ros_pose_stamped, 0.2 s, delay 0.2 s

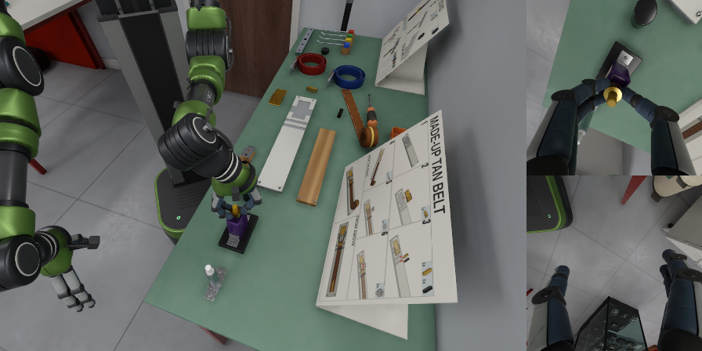R 635 -246 906, 0 0 -100, 100 0 0, 126, tips 0 -75 146, 12 74 147, -12 74 147. L 635 113 969, -1 -6 -100, 21 97 -6, 14, tips 0 16 144, 12 -14 146, -12 -16 146. Base. Camera 957 71 1507, -58 20 -79, 33 94 -1
right_pose: {position: {x: 0.6349, y: -0.2456, z: 0.9059}, orientation: {x: -0.707, y: -0.707, z: 0.001, w: 0.001}}
right_gripper: {position: 0.1261}
right_thumb: {thumb_x: 0.0000, thumb_y: -0.0748, thumb_z: 0.1456}
right_index: {index_x: 0.0115, index_y: 0.0736, index_z: 0.1467}
right_middle: {middle_x: -0.0115, middle_y: 0.0736, middle_z: 0.1467}
left_pose: {position: {x: 0.6350, y: 0.1126, z: 0.9686}, orientation: {x: 0.108, y: 0.994, z: -0.029, w: 0.000}}
left_gripper: {position: 0.0143}
left_thumb: {thumb_x: 0.0000, thumb_y: 0.0164, thumb_z: 0.1443}
left_index: {index_x: 0.0115, index_y: -0.0144, index_z: 0.1459}
left_middle: {middle_x: -0.0115, middle_y: -0.0156, middle_z: 0.1457}
base: {forward: 0.0000, left: 0.0000, turn_left: 0.000}

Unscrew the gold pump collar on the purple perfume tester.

right_pose: {position: {x: 0.6353, y: -0.2460, z: 0.9056}, orientation: {x: -0.707, y: -0.707, z: 0.001, w: 0.002}}
left_pose: {position: {x: 0.6359, y: 0.1129, z: 0.9692}, orientation: {x: -0.077, y: 0.997, z: -0.020, w: 0.001}}
left_gripper: {position: 0.0197}
left_thumb: {thumb_x: 0.0000, thumb_y: 0.0205, thumb_z: 0.1445}
left_index: {index_x: 0.0115, index_y: -0.0171, index_z: 0.1462}
left_middle: {middle_x: -0.0115, middle_y: -0.0190, middle_z: 0.1459}
base: {forward: 0.0000, left: 0.0001, turn_left: 0.000}
